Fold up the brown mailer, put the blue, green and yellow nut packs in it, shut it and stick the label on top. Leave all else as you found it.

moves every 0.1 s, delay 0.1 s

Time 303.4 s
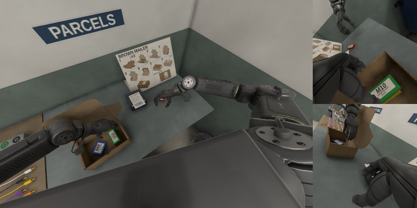C558 R509633330477594476403480512046t513510605i518568605m504568605r490569602l477570591e602578301 L440635290500600500419500441071t513503605i517418606m503419606r490418602l477418589e375573222 E484558

B493503506
B480508517
B466514529
B454518537
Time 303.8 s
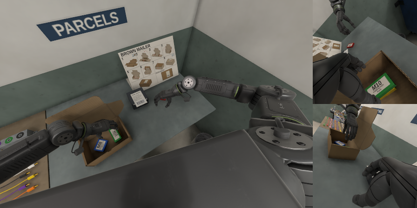C559 R509633329477594476403479512046t513510605i518568605m504568605r490569602l477570591e602577299 L439635289500600499419499441071t513503605i517418606m503419606r490418602l477418589e375572222 E484558

B447521543
B444522546
B446521545
B451519540
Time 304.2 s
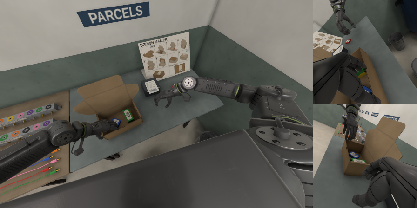C558 R509632330477595477403480511046t513510605i518568605m504568605r490569602l477570591e605578304 L440635290500600500419501441071t513503605i517418606m503419606r490418602l477418589e376572228 E484558

B461515532
B474510522
B488505511
R502502504499500500500
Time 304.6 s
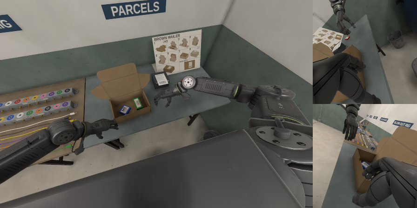C558 R509632332477595477403480512046t513510605i518568605m504568605r490569602l477570591e603578304 L440635292500600501419501441071t513503605i517418606m503419606r490418602l477418589e376573226 E484558

hold
hold
hold
L500498495
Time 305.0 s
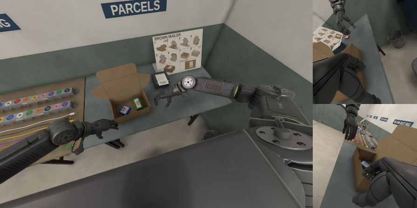C558 R509633330477594475403480512046t513510605i518568605m504568605r490569602l477570591e601578300 L439635290500600500419500441071t513503605i517418606m503419606r490418602l477418589e375573221 E484558

hold
hold
hold
hold
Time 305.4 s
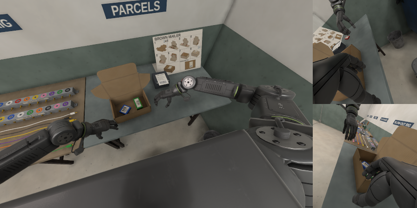C558 R509633331477594476403480512046t513510605i518568605m504568605r490569602l477570591e602578302 L439635291500600500419500441071t513503605i517418606m503419606r490418602l477418589e375573222 E484558

hold
hold
R494488503498507501500t500502500i500498500m500498500r500498500l500497500 L489498506500495496500t500498500m501502500r500502500l500502501
R488477508496514502500t500505500i500495500m500495500r500495500l500494500 L478498515500489493500t500492500i500506500m501507500r500508500l500506503
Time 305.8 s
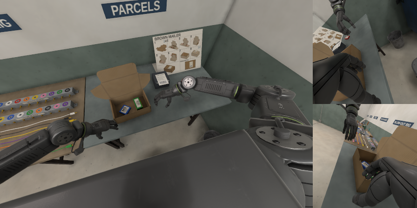C558 R509632330477594476403480512046t513510605i518568605m504568605r490569602l477570591e602578301 L439635290500600500419500441071t513502605i517418606m503419606r490418602l477418589e375573222 E484558

R482468513495519502500t500505500 L469497522500485490500t500488500i500510500m500511500r500512500l500511503
R481466514495521502500t500502500i500499500m500499500r500496500 L467497523500484489500i501509500m500511500r500510500
R481465514495521503500t500509499i500496500m500498500 L467497523500484489500t499496500i501508500m500505500r500505500l500504500
R481465513495522503500t500502500i500499500m500499500 L467496523500484489500t499497500i500502500m500503500r500502500l500501500
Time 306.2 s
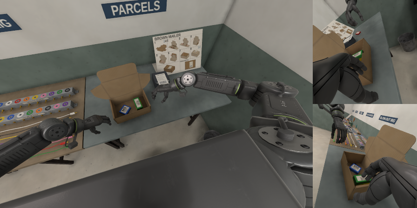C558 R503623335470593476408479533037t513515605i518564605m504564605r490564602l477565591e602575303 L430634298512599500431508429050t513491605i518428606m503430606r490430602l477429592e375570220 E484558

R481465512494522503500t500509498i500494499m500497499 L468497522500483489500i500503500r500501500
R481465512494522503500t500497500i500501500m500499500 L467497522500483489500t500497500i500500499m500502500l500501500
R481465513494522503500i500501500 L467497522500483489500t501490499i500504499m500503499
R481465513494521503500 L469497521500485489500t500498500i500501500m500501500
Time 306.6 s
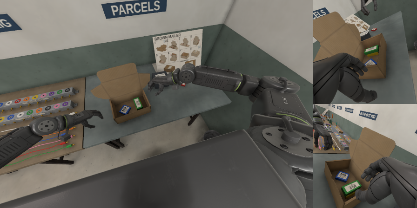C558 R497611340462590479420480557030t513519604i518561605m504562605r490563602l477565591e600572306 L419633306525597503447516417044t512489605i518431605m503432606r490431602l477430592e374569220 E484558

R480465513494521503500 L478498515500489492500t500502500m500499500
R481465513495522503500 Lt500505500
R481465512495522503500 L497499502
R481465512494522503500
